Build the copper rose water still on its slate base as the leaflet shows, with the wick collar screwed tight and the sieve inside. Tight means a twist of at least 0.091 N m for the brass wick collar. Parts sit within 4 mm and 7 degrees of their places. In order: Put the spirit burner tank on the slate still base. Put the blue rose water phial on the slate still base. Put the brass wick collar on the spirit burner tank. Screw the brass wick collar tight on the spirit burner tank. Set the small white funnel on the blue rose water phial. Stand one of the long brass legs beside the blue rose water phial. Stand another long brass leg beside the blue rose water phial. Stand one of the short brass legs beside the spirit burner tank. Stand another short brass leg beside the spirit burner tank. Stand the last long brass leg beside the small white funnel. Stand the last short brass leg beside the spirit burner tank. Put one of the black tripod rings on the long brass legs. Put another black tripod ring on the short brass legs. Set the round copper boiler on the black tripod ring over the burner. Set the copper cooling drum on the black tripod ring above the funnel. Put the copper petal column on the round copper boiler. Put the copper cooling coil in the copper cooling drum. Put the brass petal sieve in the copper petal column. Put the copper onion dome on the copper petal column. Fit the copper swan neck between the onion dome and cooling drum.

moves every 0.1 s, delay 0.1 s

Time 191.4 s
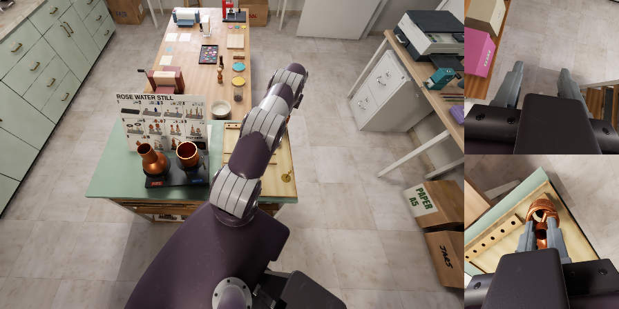C560 R569680417505599510589500455019e538586355 L360660208429571499498500600052e414552209 E445560

R462470477499505501500
R455477474499505501500
R454480473499505501500
R454481472498504501500
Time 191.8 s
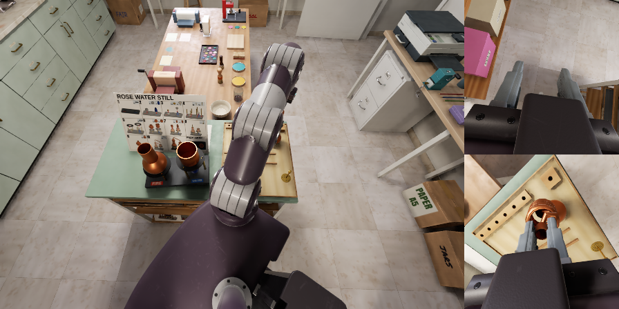C560 R556668409506599510586500450019e531571350 L361660208429571499498500600052e414552209 E445560

R453481472498503501500
R453481472499503501500
R454481472499503501500
R454481472
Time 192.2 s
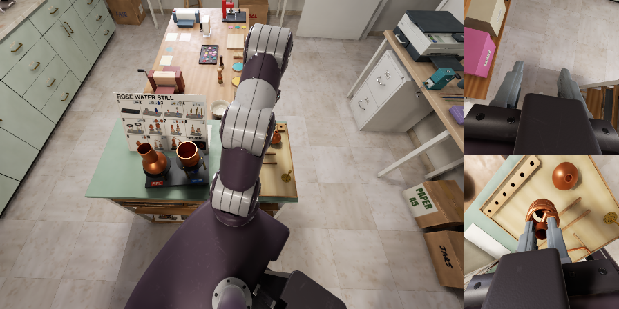C560 R536661398506599509584500445019e520558342 L361660209429571499498500600052e414552209 E445560

R453481472
R453481472
R454481473
R454481472499498500500
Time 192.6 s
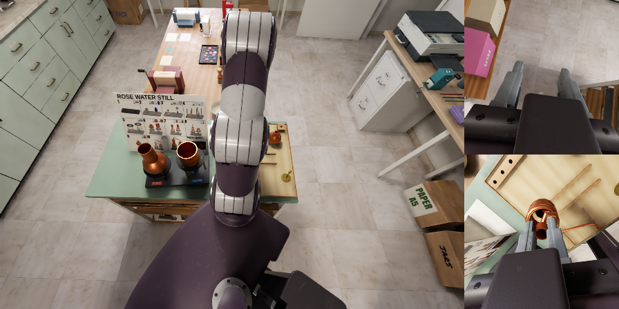C560 R514652385506599509583500444019e507546328 L361660209429571499498500600052e415552209 E445560

R454481472499497500500
R454482473499496501500
R454482473500496501500
R454481473500495501500
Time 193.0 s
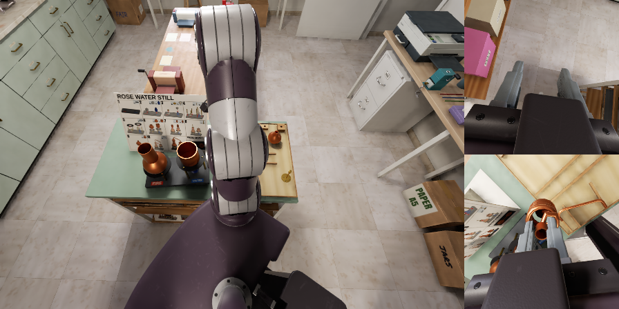C560 R496645375506599509585499447019e501541319 L361660209429571499498500600052e415552209 E445560

R454482473499494501500
R454487474499493501500
R454493474500493501500
R455506474500493501500
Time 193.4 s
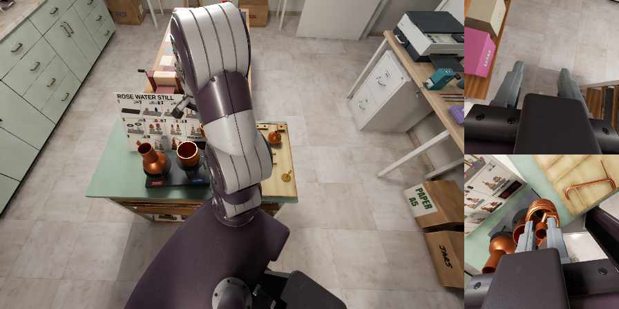C560 R476638363505599509589499455019e496538309 L361660209429571499498500600052e415552210 E445560

R459517476500493501500
R469521482500495501500
R481519488499497501500
R491512494
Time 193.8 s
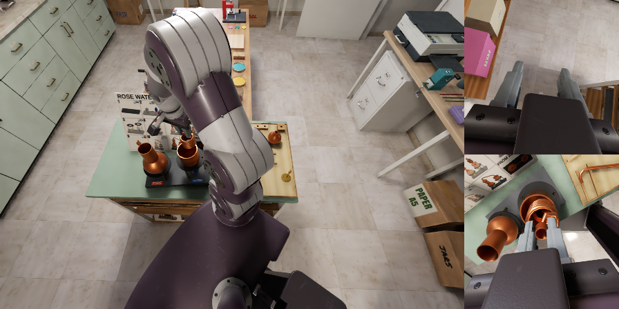C560 R458645353504599510593500463019e488540309 L361660209429571499498500600052e415552210 E445560

hold
hold
hold
hold
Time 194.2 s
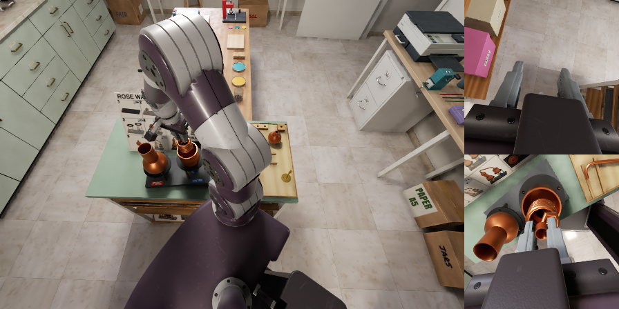C560 R457648352504599510593500464019e487541310 L361660209429571499498500600052e415552209 E445560

R500505500501500500500
R500513502
R500518502
R500519501
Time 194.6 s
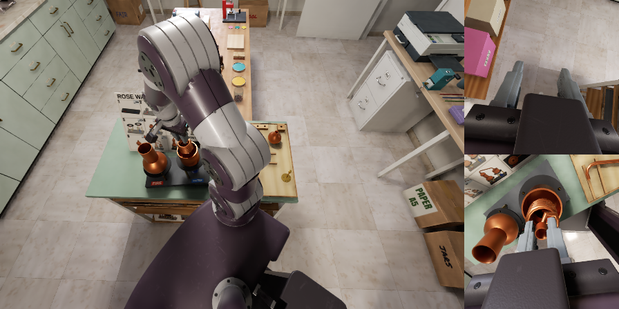C560 R457650352504599510593500464019e486542311 L361660209429571499498500600052e415552210 E445560

R501518500
R501515499
R501512499
R501510499
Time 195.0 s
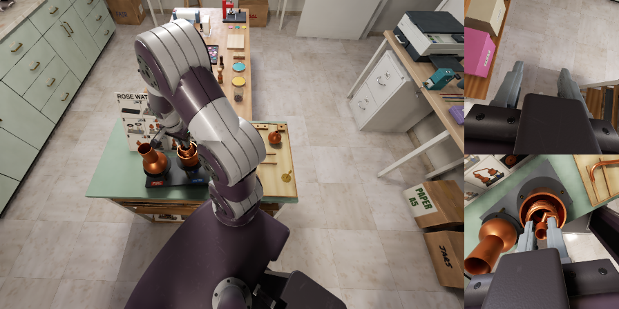C560 R456659353504599510593500464019e482546315 L361660209429571499498500600052e415552209 E445560

R501510499
R501510499
R501510499
R501509500
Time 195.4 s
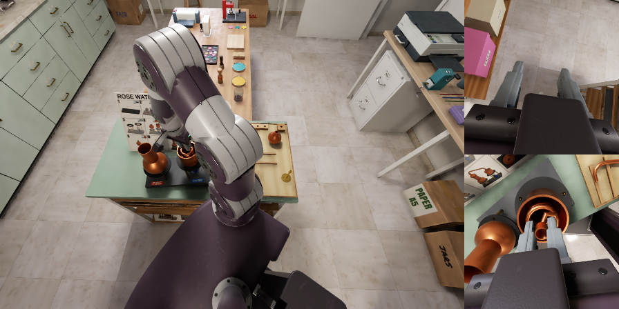C560 R456665353504599511593500464019e479549319 L361660209429571499498500600052e415552209 E445560

R501504500
hold
hold
hold
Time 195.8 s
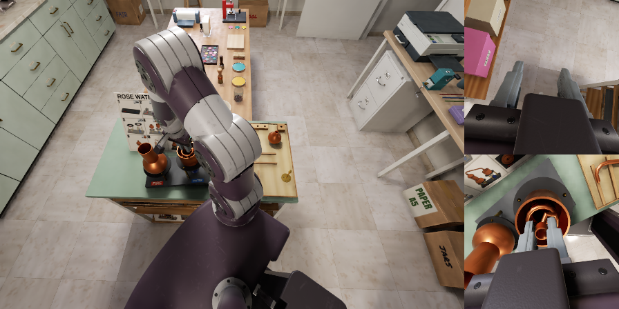C560 R456666353504599511593500464019e479550319 L361660209429571499498500600052e415552210 E445560

R501501499500500499514
hold
R501500500500500500500
hold
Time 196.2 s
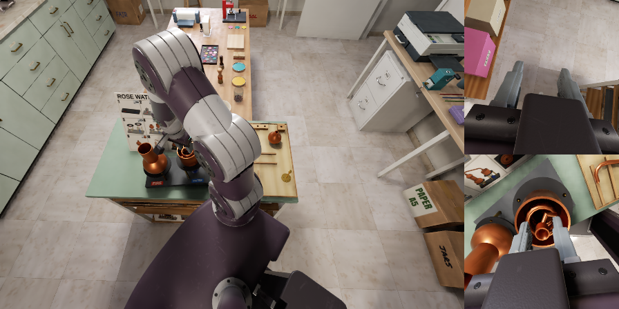C560 R456667353504599511593500464033e478550319 L361660209429571499498500600052e415552209 E445560

hold
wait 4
R502499500
hold
hold
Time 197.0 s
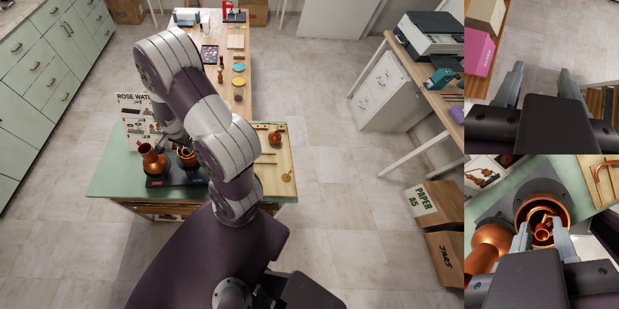C560 R457667353504599511593500464033e479550319 L361660209429571499498500600052e415552210 E445560

hold
R501487499
R505476499
R521476497499501501500
R538484495497501501500
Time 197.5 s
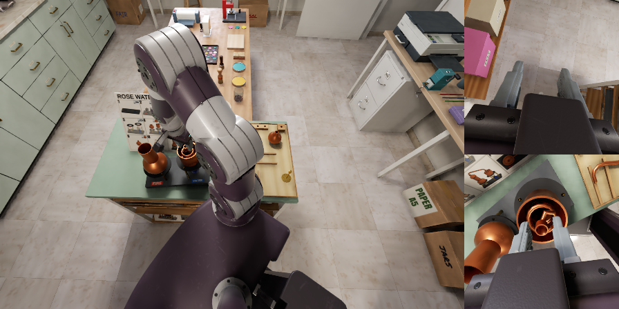C560 R458662353504599511593500464033e481547316 L361660209429571499498500600052e415552209 E445560

R548496495497502501500
R550507495497504502500
R550513494497505502500
R550515495498506501500
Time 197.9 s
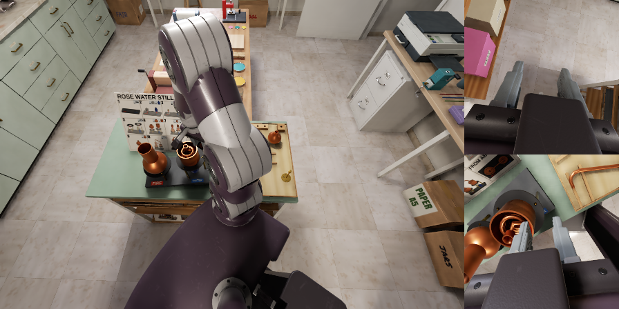C560 R476659351501600507592502461033e492543315 L361660209429571499498500600052e415552210 E445560

R550516495499508501500
R551516494499509500500
R551516494499510499500
R551516495499511499500
